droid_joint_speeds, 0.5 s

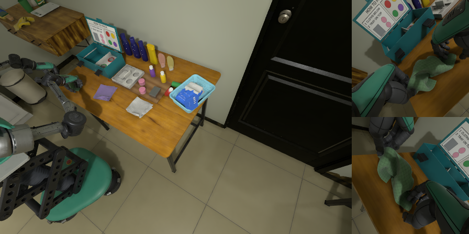R joints 60 10 -69 93 21 -76 49, 510 112 735, -1 0 -100, 92 39 -1, 28, tips 15 25 124, 21 68 126, 4 69 125, -13 69 122, -28 71 109. L joints 32 65 -29 118 50 -61 26, 514 263 776, 0 2 -100, -97 26 0, 0, tips 16 -41 124, 22 -52 126, 3 -47 125, -12 -47 122, -27 -49 110. Torso joints 170. Base. Camera 230 -888 1528, 42 30 -86, 48 -87 -7

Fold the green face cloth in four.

[-0.01, -0.01, -0.01, -0.03, -0.01, 0.03, 0.00, 0.73, 0.000, 0.005, 0.000, 0.000, -0.005, 0.001, 0.000, -0.004, 0.000, 0.000, -0.008, 0.000, 0.000, -0.006, 0.000, 0.00, 0.00, 0.00, 0.00, 0.00, 0.00, 0.00, 1.00, 0.000, 0.000, 0.000, 0.000, 0.000, 0.000, 0.000, 0.000, 0.000, 0.000, 0.000, 0.000, 0.000, 0.000, 0.000, 0.000, 0.000, 0.000, 0.000]
